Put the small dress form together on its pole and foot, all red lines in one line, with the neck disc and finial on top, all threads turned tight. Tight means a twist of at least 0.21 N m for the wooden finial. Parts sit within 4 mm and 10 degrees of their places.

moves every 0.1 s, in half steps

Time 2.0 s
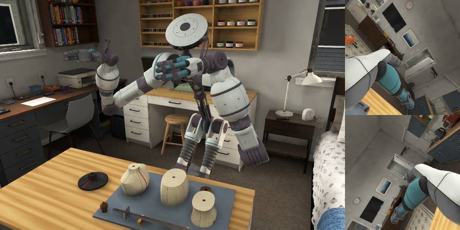C521 R388535552519494402402498482119t521486652i530630654m506630655e383636669 L488536475400506495495497600119t521513652i530370654m506370654e588639497

R500456500e503448514 L501456502e489462510
R500456500e505448515 L501456502e490462512
R500458500e506448517 L500458500e492462515
R500460500e507448519 L500460500e491464518
R500462500e510450522 L499464498e490468520
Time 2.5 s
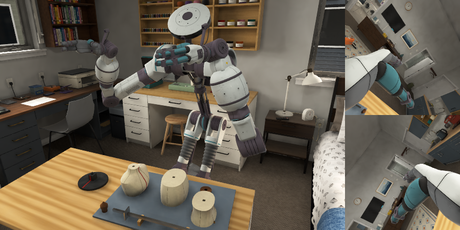C521 R388523552518494402402498482119t521486652i530630654m506630655e384622673 L488524475400506495495497600119t521513652i530370654m506370654e585628500

R497470499e514456524 L499472498e491474527
R496484497e517464525 L498482496502498499500e494482529
R498498496502500499500e510478520 L496496497e488494521
R498504496502500499500e501490511 L496504497502500499500e489504510
Re496496502 Le491504500
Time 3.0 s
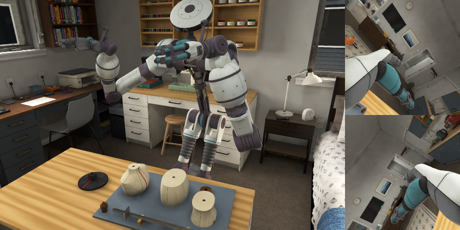C521 R387522551518495402402499482119t521486652i530630654m506630655e387615679 L487523474400507495495495600119t521514652i530370654m506370654e583626507

hold
hold
hold
R491498518500504500500 L500518496498502492500t500498501i500502501m500503500
R475498535500508500500 L497544488497504486500t500494501i500506501m500506500
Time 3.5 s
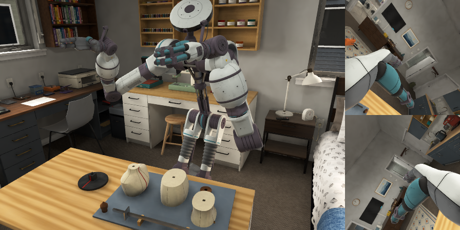C521 R385521553516495401401499484119t521486652i530630654m506630655e387614680 L487525473401511496495496600119t522512652i530372654m506372654e584626506

R460498555500512500500 L493568481497506479500t500491501i500509501m500509500
R451498568500516500500 L493586477493506472500t500490501i500509500m500510500
R447498575500518500500 L492594475494508470500t500490500i500509500m500511500
R445498574500518500500e521510548 L491598473494508470500t500490500i500510500m500511500
R444498572500518500500 L491596473494508470500t500490500i500510500m500511500
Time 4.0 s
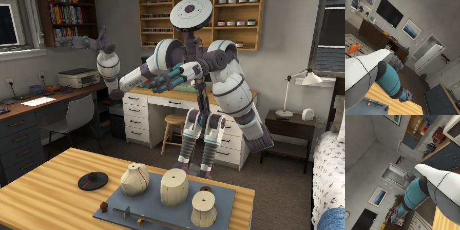C521 R371521572502495400400499498119t521486652i530630654m506630655e391615695 L485551467407536501502502600086t522496653i530389655m506389654e597629511

R446500571500520500500 L490598471493506468500t500490500i500510500m500510500
R450498567500518500500 L490598474493506468500t500489500i500510500m500510500
R455498558500514500500 L490598474494508470500t500490500i500511500m500510500
R464498544500512500500 L490596474494508470500t500491500i500511500m500511500
R475500532500510500500 L489598472493506468500t500491500i500511500m500511500
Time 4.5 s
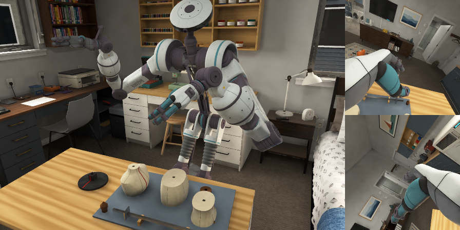C521 R358521587489495401401499511119t521486652i530630654m506630655e396618703 L482579460421562504510505599054t522480653i530406655m506406655e607627514

R488500517 L489598472493506468500t500491500i500507500m500511500e519484493
R495500504 L490598474496508469500t500491500i500506500m500505500
L488598475494508470500t500497500i500505500m500504500
L487598473494506470500t500496500i500503500
L488600475493506468500t500498499i500502499
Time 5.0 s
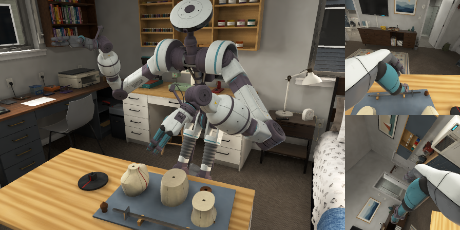C521 R357521588487495401401499513119t521486652i530630654m506630655e396618704 L480607452443582506518506598036t522471653i530415655m506415655e609625512

L488598475493508468500t500493499i500505499m500503500
L488600475494508470500t500499500i501500500m499500500
L487600473494506470500i500499501m500499500
L486602476494506470500
L486600476492508470500i500499500e471500492
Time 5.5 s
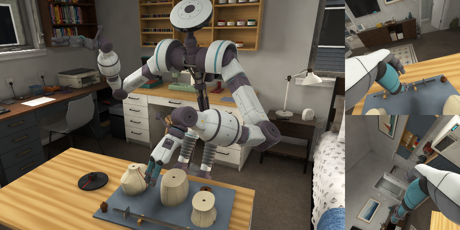C521 R357521588487495401401499513119t521486652i530630654m506630655e396618704 L478635445470595505527504596033t522469653i530415655m506415655e603625510

L486600476491508469500e467500492
L486598476492508470500e462504494
L488590479494506474500e461506497
L489580483495506476500e463506498
L490560485495504480500e470504497
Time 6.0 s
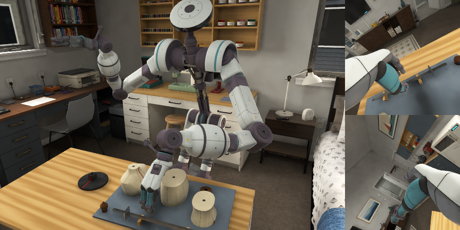C521 R357521588487495401401499513119t521486652i530630654m506630655e396618704 L476660439496600501534500594034t522469653i530415655m506414655e594626509

L493544490496502487500
L499522494
L499506498499502498500
hold
hold
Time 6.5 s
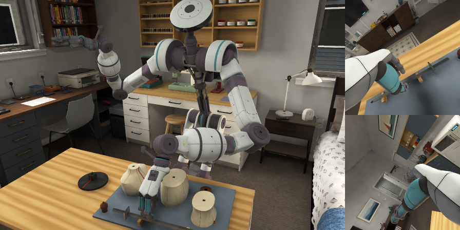C521 R357521588487495401401499513119t521486652i530630654m506630655e396618704 L475664437500600500535500594034t522469653i530415655m506414655e590626508

L498510501
L497520499
L497532499
L497536499498500501500
L498536501
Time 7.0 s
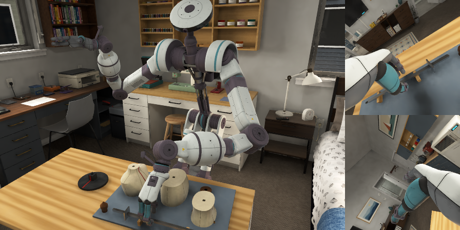C521 R357521588487495401401499513119t521486652i530630654m506630655e396618704 L474671437500600499535500594034t522469653i530415655m506414655e590628510

L501530502
L502520499
L500512500
L500506500
hold
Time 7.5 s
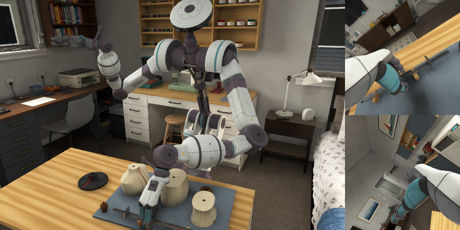C521 R357521588487495401401499513119t521486652i530630654m506630655e396618704 L475676437500600499535501594034t522469653i530415655m506414655e590630511

hold
Lt500498500i500502500m500502500
Lt500495500i500505500m500505500
Li500505500m500505500
Lt500496500i500505500m500505500
Lt500496500i500505500m500505500
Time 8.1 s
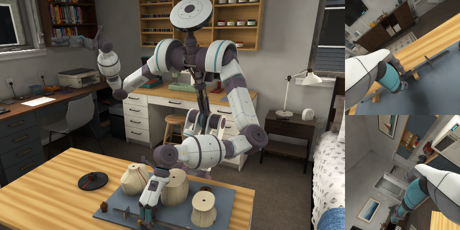C521 R357521588487495401401499513119t521486652i530630654m506630655e396618704 L475675437500600499535501594022t522464653i530421655m506421655e590630511

Lt500496500i500505500m500505500
Lt499496500i500505500m500505500
Lt499496500i500506500m500505500
Lt500496500i500506500m500505500
Lt500495500i500501500m500506500
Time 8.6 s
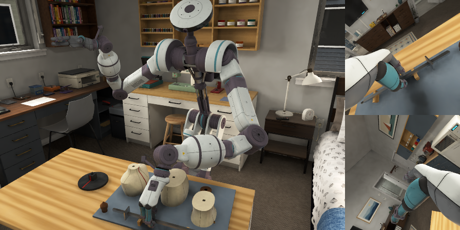C521 R357521588487495401401499513119t521486652i530630654m506630655e396618704 L475675437500600499535501594008t521458653i530429655m506428655e590630511

Lt500495500m500500499
Lt500497499i500504499m500501499
Lt501491497i499509498m500504498
Lt502486495i499513496m500507498
Lt502484494i499513495m500507497
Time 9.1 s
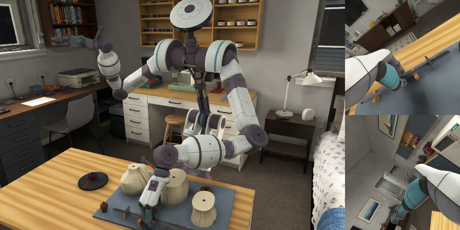C521 R357521588487495401401499513119t521486652i530630654m506630655e396618704 L475675437500600499535501594005t521456653i530430655m506430655e590630511

Lt502483494i500513495m500507497
hold
hold
L500476500
L500450500
L497416499e502472477
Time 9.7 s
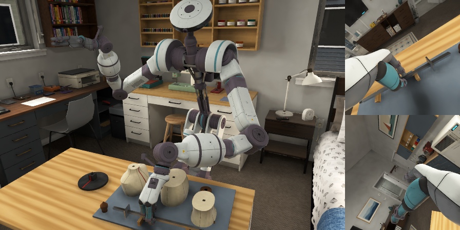C521 R357521588487495401401499513119t521486652i530630654m506630655e396618704 L475671437500600499535501594004t521456653i530431655m505430654e590629510

L495398504499502498500e498466472
L482394518493508495500e490468474
L468406531485516492500e482474477
L457432545480520490500e477482485
L451454550476522487500
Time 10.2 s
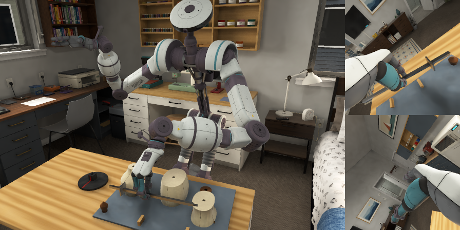C521 R357521588487495401401499513119t521486652i530630654m506630655e396618704 L469647443505599488544508589004t521456653i530431655m505431654e587622504

L450468553476524487500
L452478552476524487500
L454480551476524487500
L452480552476524487500
L453482554476524487500e472492493
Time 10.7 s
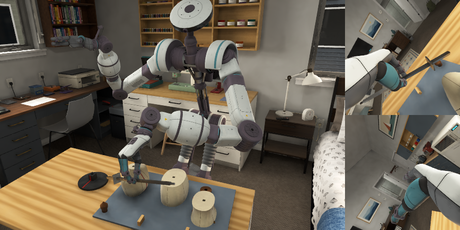C521 R357521588487495401401499513119t521486652i530630654m506630655e396618704 L456640456512592464565521574004t522456653i530431655m505431654e579621503

L454482551476524487500e471490492
L454480551474524488500e471492494
L454482551476524487500
L454480551476526487500
L455482553476526487500
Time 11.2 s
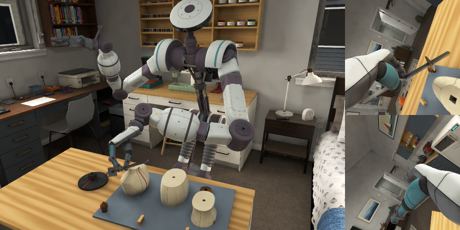C521 R357521588487495401401499513119t521486652i530630654m506630655e396618704 L443635468512579440582526551004t522456653i530431655m505431654e571620502

L454484551476524487500
L456482550476524487500e466488494
L456484550474524488500e470484492
L456482550474524488500e468486493
L456484550476524487500e467488496
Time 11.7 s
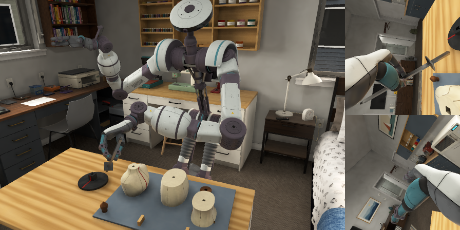C521 R357521588487495401401499513119t521486652i530630654m506630655e396618704 L430630481506561421594524525004t522456653i530431655m505431654e562617500

L457484550476524487500t500482494m501505498e467486496
L457482550476524487500e469484495
L457484550476524487500e469482495
L457484550476524487500e469482495
L457482548474524488500e469480495
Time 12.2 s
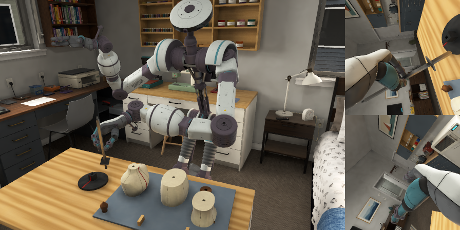C521 R357521588487495401401499513119t521486652i530630654m506630655e396618704 L418625494493541409599514499004t521456653i530431655m506430655e553613499

L458488547475526490500e471482496
L458488547475526490500e473482495
L458496547476526492500e475484499
L457500545476526496500e478488500
L460512546476526501500e486496503
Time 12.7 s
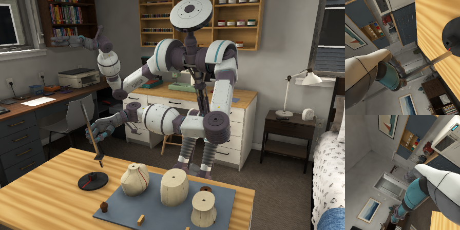C521 R357521588487495401401499513119t521486652i530630654m506630655e396618704 L405622506474520405597502474004t521456653i530431655m506430655e546608499

L464520544477526502500
L470518535478524506500
L476520527483520506500
L483518519489516505500
L488510512493512503500
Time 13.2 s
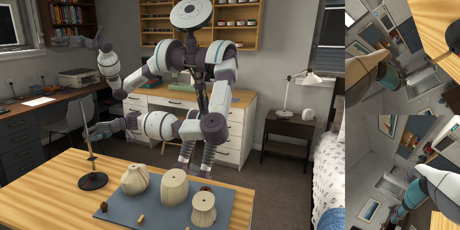C521 R357521588487495401401499513119t521486652i530630654m506630655e396618704 L396627515456502410590499456004t521456653i530431655m506430655e544611500

L495506507
hold
hold
L502498499
hold
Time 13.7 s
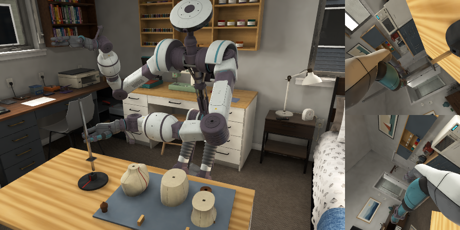C521 R357521588487495401401499513119t521486652i530630654m506630655e396618704 L395628516453500412588499453004t521456653i530431655m506430655e544611501

L502498499498500501500
L501500497
L502504495498502505500
L504506494499502507500
L503508496
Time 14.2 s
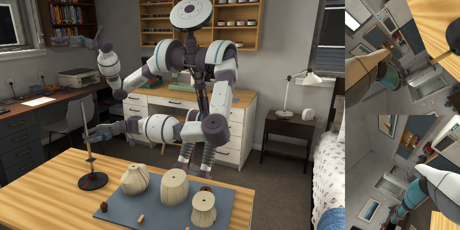C521 R357521588487495401401499513119t521486652i530630654m506630655e396618704 L395629515453498412588501453004t521456653i530431655m506430655e546613501

L502506499
L500508500e498500501
L501510502e498500501
L501510502e499502503
L500512500
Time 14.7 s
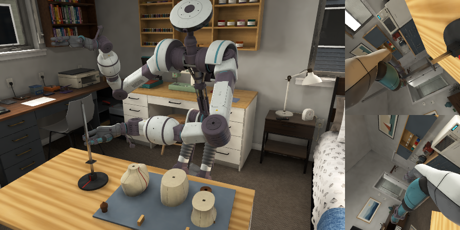C521 R357521588487495401401499513119t521486652i530630654m506630655e396618704 L396631515452497412588501452004t521456653i530431655m506430655e546614502

L500510500
L500508500
L500508500
L500510500
L500510500
